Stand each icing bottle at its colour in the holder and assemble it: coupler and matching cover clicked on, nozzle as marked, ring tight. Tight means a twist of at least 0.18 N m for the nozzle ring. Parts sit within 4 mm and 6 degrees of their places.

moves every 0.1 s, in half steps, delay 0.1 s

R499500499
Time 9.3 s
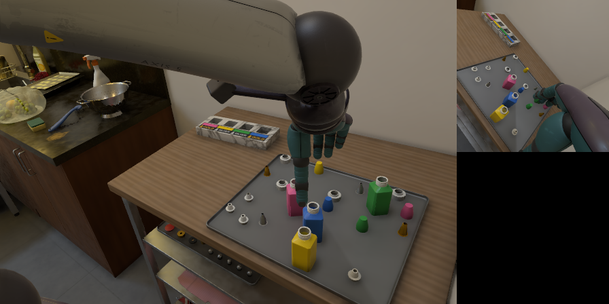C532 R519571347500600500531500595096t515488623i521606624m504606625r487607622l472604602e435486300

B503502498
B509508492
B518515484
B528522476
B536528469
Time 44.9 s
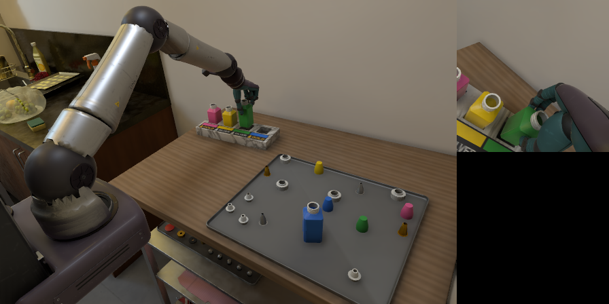C532 R501624527502600502555497584039t514519624i524572625m506572625r490543556l478542551e448529435

R500500497
R500506497
R500512497
R499520499
R500524497
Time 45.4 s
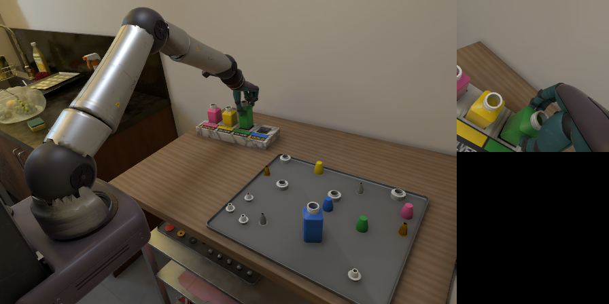C532 R500627527502600502555497584039t514519624i524572625m506572625r490543556l478542551e448531435

R500526497t502522495
R500528497
R500528497
R500524497
R500516497501500499500
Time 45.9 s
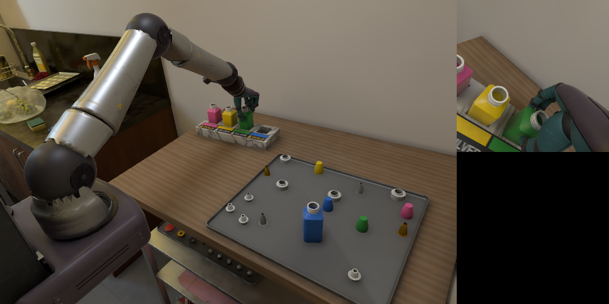C532 R500633527502600502555497584039t515519624i524572625m506572625r490543556l478542551e449534437

R500510497
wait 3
Rt501511498i499494499m500494498
R500496497t500499500i500499500m500499500
R500494497t500498500i500502500m500502500
R499488496t500496500i500504500m500504500
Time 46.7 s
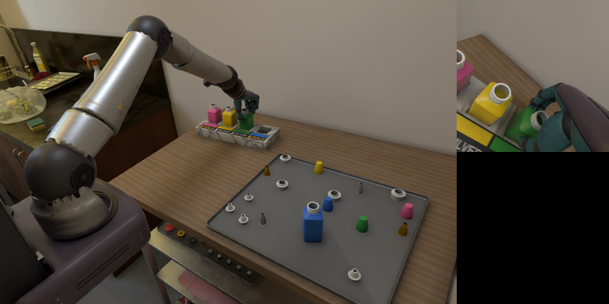C532 R501634527503600502555496584041t515517624i524572626m506573625r490543556l478542551e449534437

R500462494t500491500i500512500m500511500r500499502l500499501
R503434486500502500500t500489500i500513500m500513500r500500504l501497503
R512422453500512500500t500493500i500509500m500509500r500499504l501498505
R521428415500522500500t501498500r500497504
R527450381500530500500r500498504l500500502
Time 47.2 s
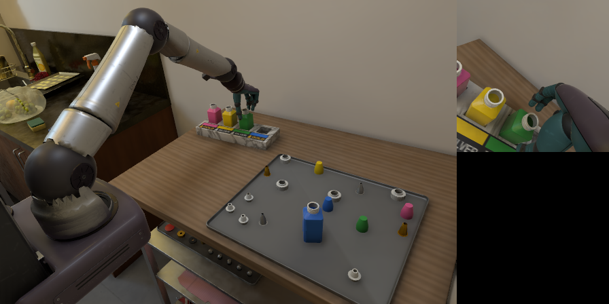C532 R501625524503600502557496582065t514506624i524586626m506586625r490542560l479539555e446525433

R533472362500534500500r500499505l500500502
R535488352499536501500
R536498351499536501500r500500502l500500502
R535500350499536501500r500500501l500500502
R535502350500536500500
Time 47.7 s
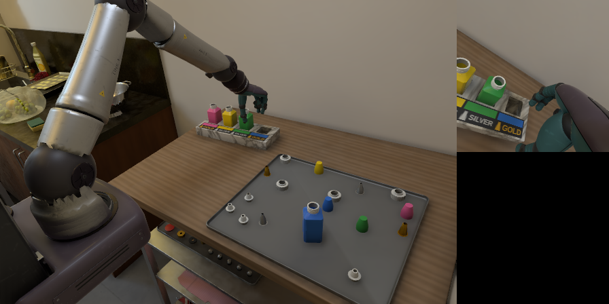C532 R508620497503600502575497566064t515507624i524586626m506586625r490540565l478539558e439513425

R535500350500536500500l501500502
R535502350500536500500
R535502350499536501500
R536502351499538501500
R536502351500538500500
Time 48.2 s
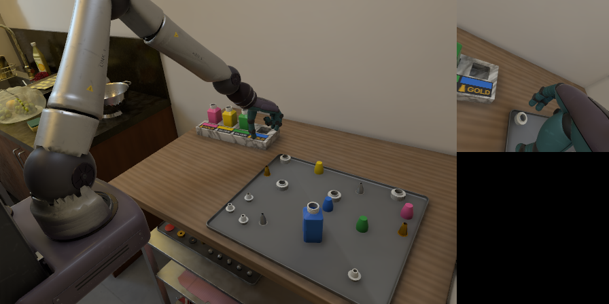C532 R515621467503600501589497546064t515507624i524586626m506586625r490540566l479539560e437506419

R533502351500536500500
R533502351500536500500
R533500351499536501500
R535502350499536501500
R535502352500536500500
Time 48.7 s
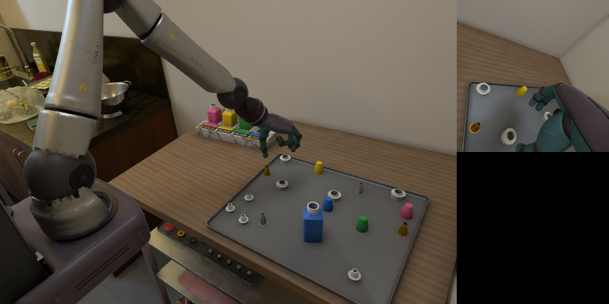C532 R522621437503600501598497521064t515507624i524586626m506586625r490540566l479539560e439503413

R533502351500536500500
R533502351500536500500
R533502351500536500500
R533502354500536500500
R529502367500526500500
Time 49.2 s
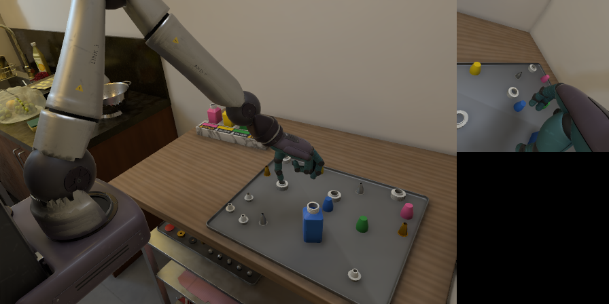C532 R529622408503600500600497496064t515507624i524586626m506586625r490540566l479539560e446502406

R525500388
R517500425
hold
R501498484
R500498494
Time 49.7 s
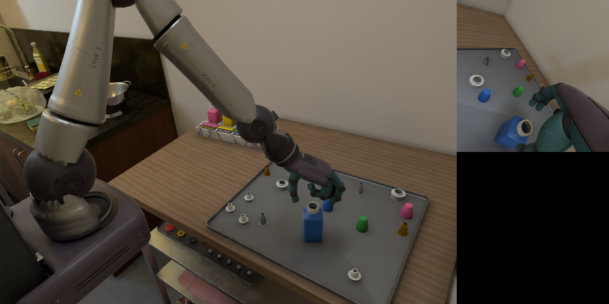C532 R533622390503600500599497488064t515507624i524586626m506586625r490540566l479539560e452500397

hold
hold
R499512496500502500500t500505500i500496500m500495500
R497528494500504500500
R496542496i500496500m500495500
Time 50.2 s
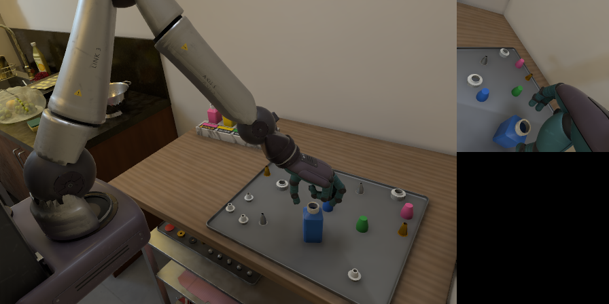C532 R533624390503600500599497487058t515510624i524583626m506583626r490540566l479539560e453501398

R497550497t500504500i500495500m500495500
R497550497t500504500m500495500
R499548499t499504500i500495500m500495500
R500538497t499504500i500495500m500495500
R499528499t500504500i500494500m500495500
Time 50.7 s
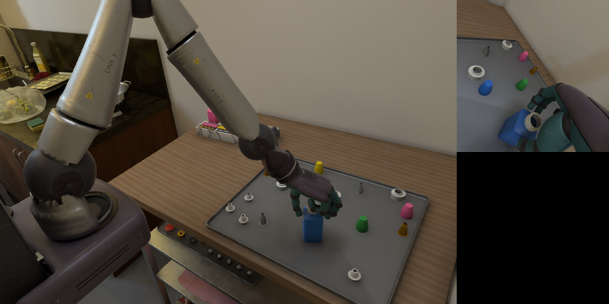C532 R533633389503600500599497486046t515516624i524577626m506576626r490540566l479539560e460507401

R499516499t500504500i500494500m500495500
Rt500499500i500494500m500494500
Rt500503499i500498499m500498499
Rt501513498i499495499m500495498r500500498l500500498
Rt502522496i499493498m500493497r500500497l500500497
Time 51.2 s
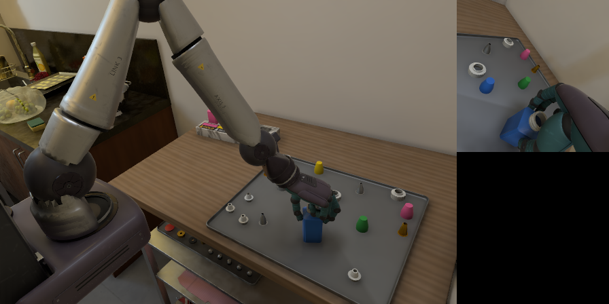C532 R533635389503600500599497486041t515516624i524572625m506572625r490540566l479539560e461508402

Rt502524495i499490498m500491497
R497498500i499489498m500489497r500500497l501500497
R497482509r500500497
R496464524500498500500l501501498
R491456561500490500500r500500497l500500498
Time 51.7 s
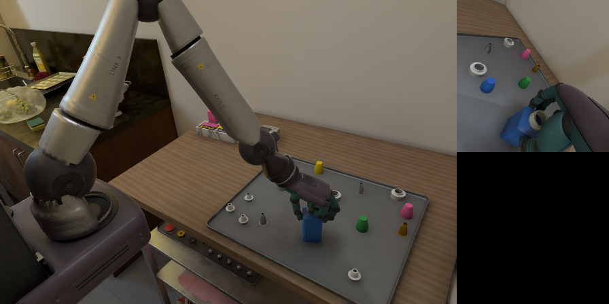C532 R533634391502600500599497486039t515518624i524572626m507572625r490540561l479539555e459507402

R486460598500478500500
R482470625500470500500r500501497l500500498
R482478639500464500500
R479482645500460500500
R479484645500460500500r499501498l500501499
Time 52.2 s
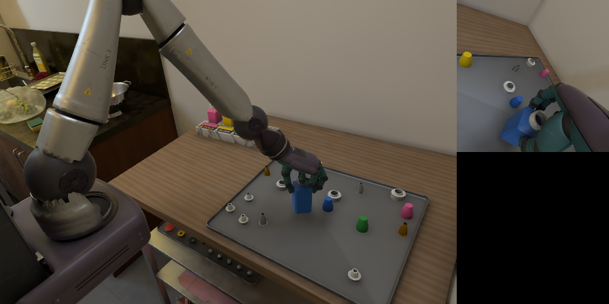C532 R530628414503600500600497506039t515518624i524572626m507572625r491541558l479540553e450505408

R478486643500460500500
R479488645500460500500
R479488645501458501500r500502499l500501499
R479488645503458500500
R479486645503460500500
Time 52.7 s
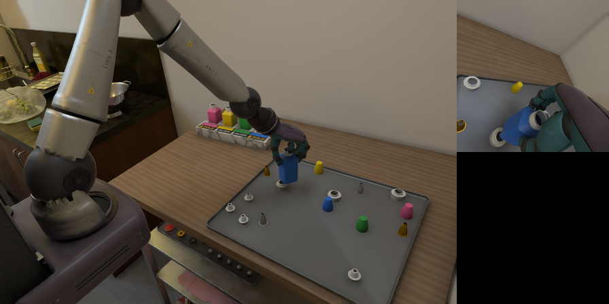C532 R526626444502600500594498534039t515518624i524572626m507572625r490543556l478541551e448506412

R479486645501460499500
R479486645500460500500
R479486645500460500500
R481486643501460501500
R481486643503460500500
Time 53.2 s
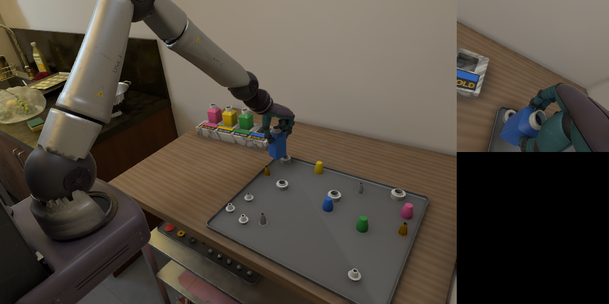C532 R522624474502600500581498559039t515518624i524572626m507572625r490543556l478542551e451510415

R481486643503460500500
R481486643503460500500
R479488645503460500500
R481492640503462500500
R483504623503470500500
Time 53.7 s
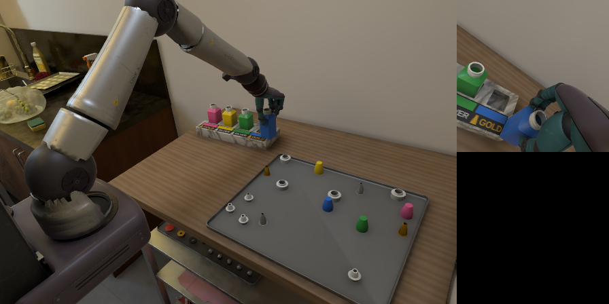C532 R518622503501600501562498579039t515518624i524572626m507572625r490543556l478542551e459520420

R487514599
R490516562
R495508531
hold
hold
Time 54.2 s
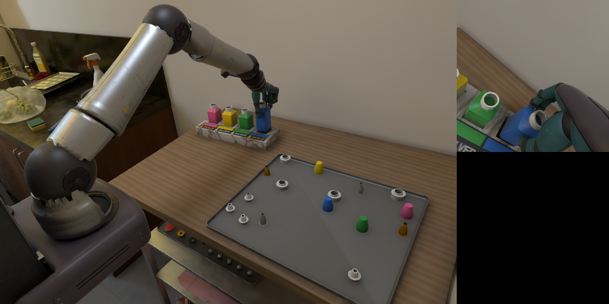C532 R517624517501600502555497583039t515518624i524572626m507572625r490543556l478542551e461529426

hold
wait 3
R501498496
hold
R501498496
hold
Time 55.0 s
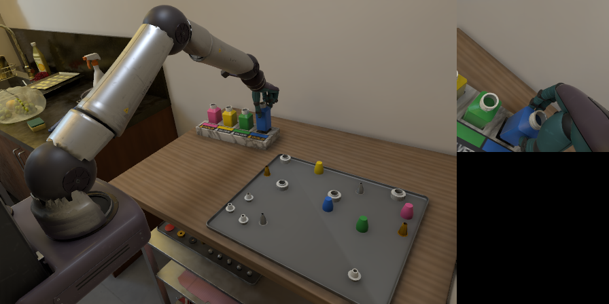C532 R517624517501600503555497583039t515518624i524572626m507572625r490543556l478542551e461529426

hold
R497502497500498500500
R497508497
R497518497
R499522499
R499526499
R500526497
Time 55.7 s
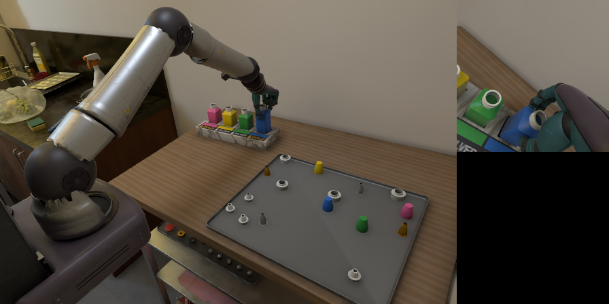C532 R517628517501600502555497584039t515518624i524572626m507572625r490543556l478542551e462531426

R500528497
R500526497
R500522497
R500514497
hold
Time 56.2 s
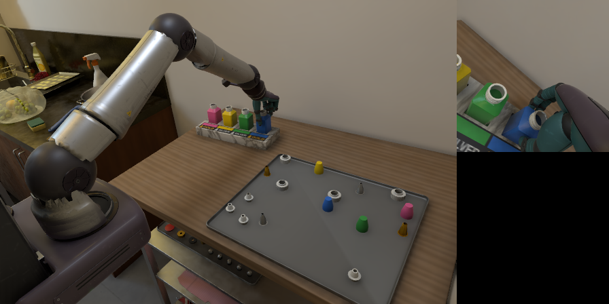C532 R517633517501600502555497584039t515518624i524572626m507572625r490543556l478542551e463534428

R500502497
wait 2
Rt501511499i500494499m499495499
R500496497t501500500i500499500m500499500
R500494497t500498500i500502500m500502500
R499490496t500496500i500504500m500504500
R497468497500502500500t500491500i500513500m500512500r500499502l500499501
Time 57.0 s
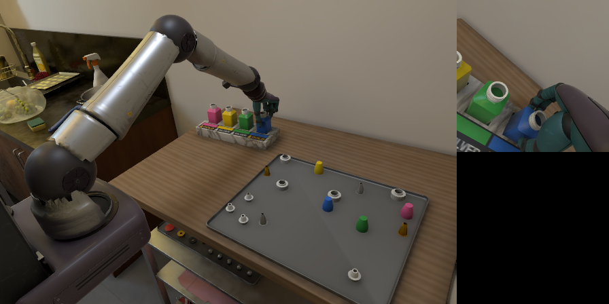C532 R517634517501600502555497584043t516515624i524573626m506573626r490543556l478542551e463534428

R497446494500506500500t500491500m500511500r500497503l501497503
R494426475500514500500t500496500i500508500r500498506l501498505
R488418449499518501500i500502500r500499504
R483432420497522503500l500500502
R477452400496524501500i500499500r500500502l500500502
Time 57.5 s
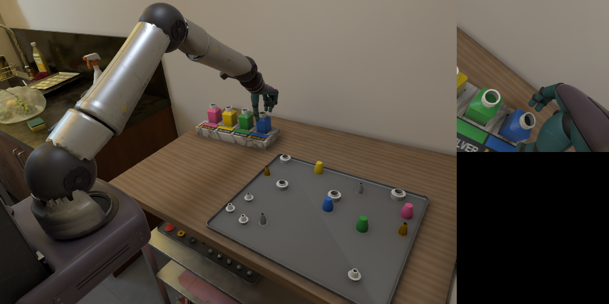C532 R516622512501600502561498580061t515508624i524585626m506585626r490541561l479539556e456523424

R476472390496522501500
R476482393496520501500r500500502
R483488422r500500502l501500502
R491494455499508501500r500500502
Rr500500502
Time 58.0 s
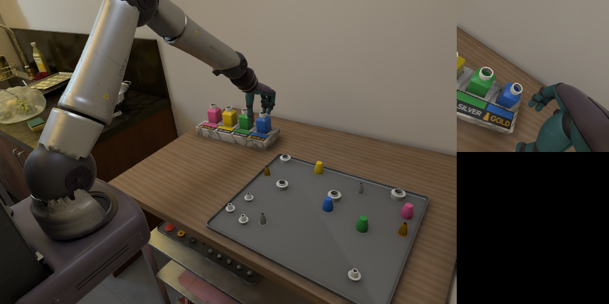C532 R511617493500600500571500571061t515509624i524584626m506585626r490541564l479539558e448511418

Rl500500501
hold
hold
R494498475t500512500i500489500m500488500
R487502448500498500500
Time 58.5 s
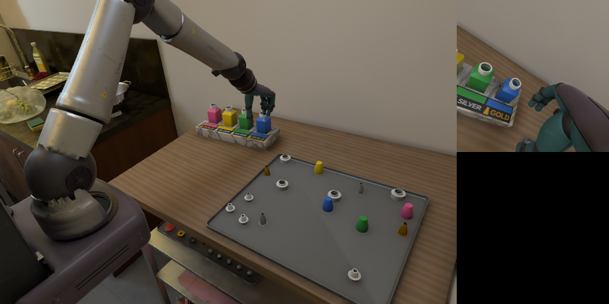C532 R511617492500600500571500570056t515511625i524582626m506583626r490541566l479539560e448510418

R480516414501496499500t500511500i500488500m500487500
R474532391503496497500t500508500i500493500m500494500
R471544377503496497500t500503500i500495500m500495500
R470550373503496497500t500503500
R469550372503494497500t500502499i499497499m500497499
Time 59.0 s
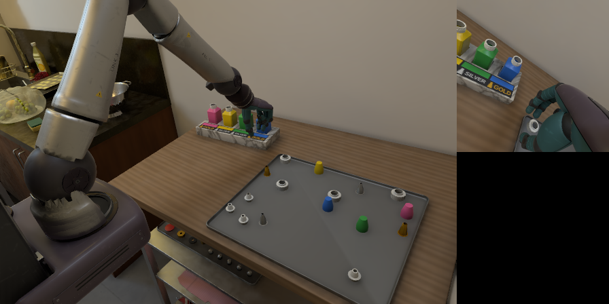C532 R506623472502600501569498572030t515523625i524569626m506569626r490541566l479539560e449504408

R469552372504494499500t500502500i500500499m500500499
R469552372506494497500e542494443
R469552372506494497500i500501500m500501500e543500450
R466552372e545506454
R466552375503494497500
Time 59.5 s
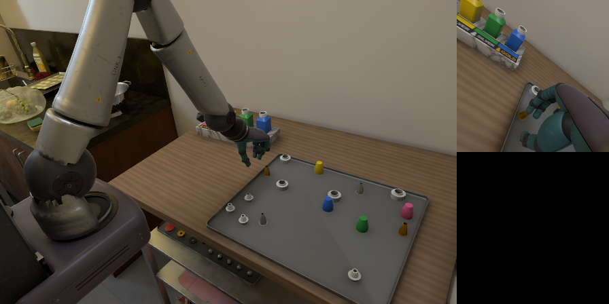C532 R500634446504600504567494574028t515525625i524568625m506568625r490541566l479539560e458503397

R470546387
R476538404
R484524437
R490512465501500501500
R494504486
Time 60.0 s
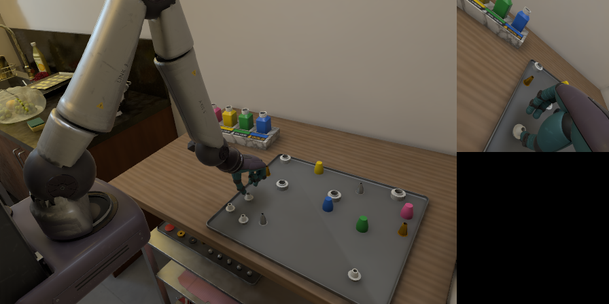C532 R496641429505600505565493576028t515525625i524568625m506568625r490541566l479539560e465506391

hold
R499500499
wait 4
R500500500
hold
hold
hold
R499510499t500506500i500496501m500496501
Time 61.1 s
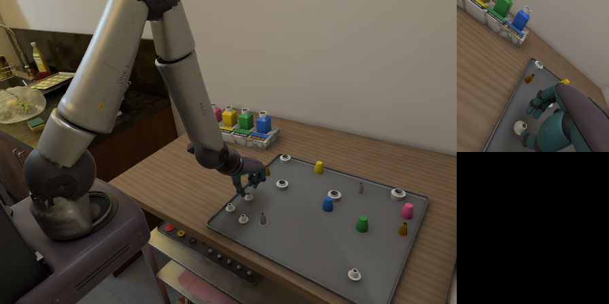C532 R496641429505600506565493576028t515525625i524568625m506568625r490541566l479539560e465506390

R500520500
R500526500i500495500m500495500
R501526499t499505500i500493500m500494500
R500520497t499505500i500493500m500494500
R499514499t500505500i500493500m500494500
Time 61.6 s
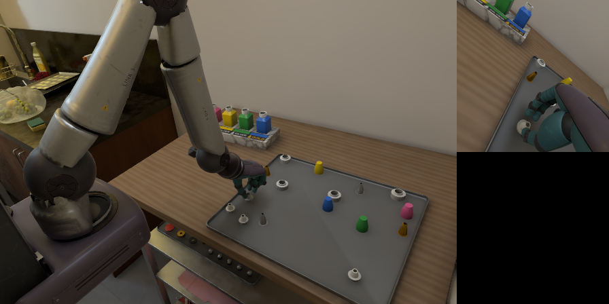C532 R496645429505600506565493576014t515532625i524561626m506562626r490541566l479539560e469510393

Rt500505499i500493499m500494499
Rt500501500i500496500m500494500
Rt500502499i499497499m500499499
Rt501507498i499496498m500498498r500500499l500500499
Rt502512496i499494497m499496497r500500497l501500497
Rt502513496m499495498
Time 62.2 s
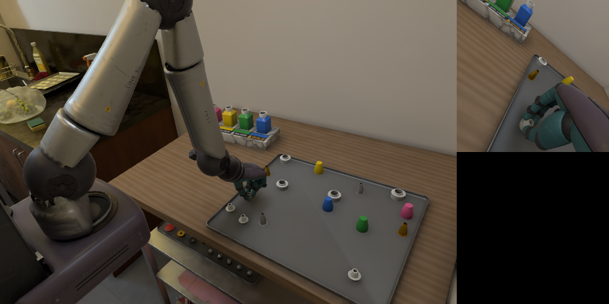C532 R496647429505600506565493576006t515535624i524556626m507557625r490541565l479539559e469511394

R497498500r500500497l501501497
R495488514r500500497l501500497
R492476534i498494498
R484466568501496499500t501510497m500494497r500500497l500500498
R477464595500494500500
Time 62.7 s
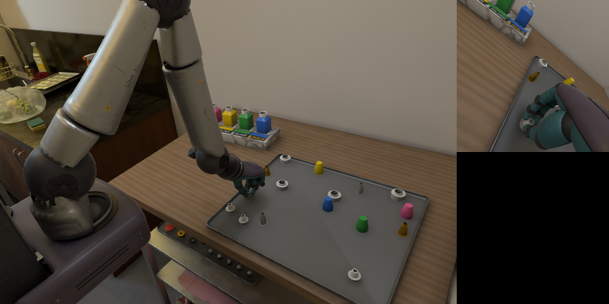C532 R495645432505600506565493576004t515537624i524556625m506557625r490540560l480539555e466508395

R472464618500492500500r500501497l500501498
R468464628500492500500
R468464631500490500500
R466464632500490500500r499501498l500501499
R466466632501490499500
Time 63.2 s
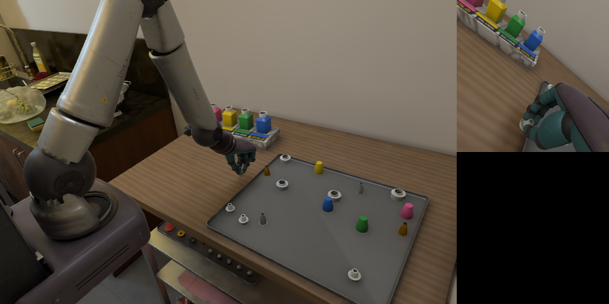C532 R490638456504600506561493579004t515537624i524555626m506556625r490541557l479540552e454506406

R466466632501490499500
R466466632500490500500r500501499l500501499
R466466632500490500500
R469464632500490500500
R469464632501490499500
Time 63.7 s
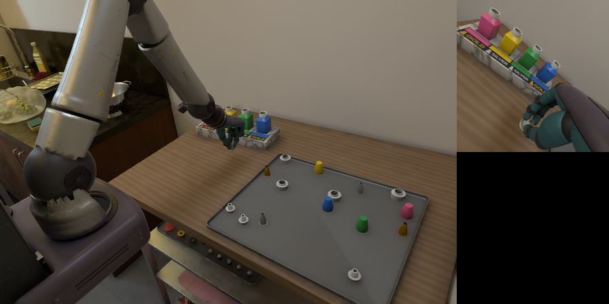C532 R484632483504600506555493583004t515537624i524555626m506556625r490543556l478542551e443507417

R469464632501490499500
R468466631500490500500
R468464631500490500500
R468466631501490501500
R468466631503490500500
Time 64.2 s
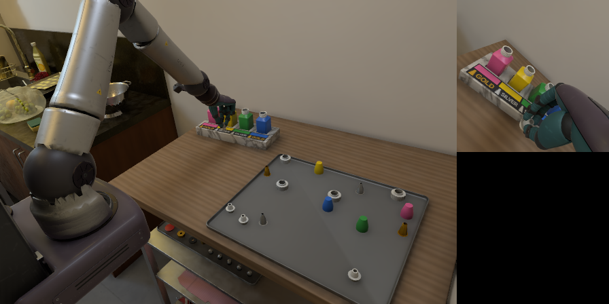C532 R478625510504600506549493587004t515537624i524555626m506556625r490543556l478542551e434513428

R469464629501490499500
R468464631501490499500
R468464628500490500500
R472470615
R477474595
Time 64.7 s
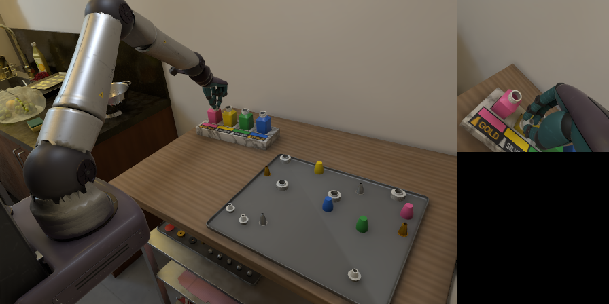C532 R471618537503600506543493590004t515537624i524555626m506556625r490543556l478542551e430525438

R485482561503498500500
hold
hold
hold
hold
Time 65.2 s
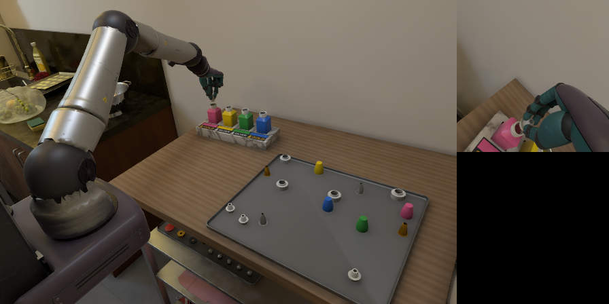C532 R469616548503600507542493591004t515537624i524555626m506556625r490543556l478542551e429530442

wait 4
R501496496
hold
hold
hold
R500504494499500496500
R498512493497500492500
R498518493497500489500
